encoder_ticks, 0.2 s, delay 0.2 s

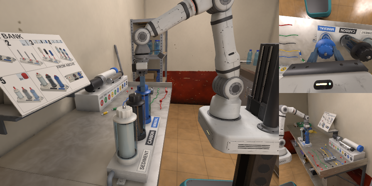R joints -15 9 109 0 63 12, 486 111 211, -1 0 -100, -4 100 0, 49. Torso joints 495. Base. Camera 431 832 413, 9 -95 -30, -100 -9 -3
1883,2150,3289,2048,2762,2189,49,495,0,0,2048

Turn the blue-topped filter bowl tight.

1886,2155,3284,2051,2762,2780,40,494,0,0,2048
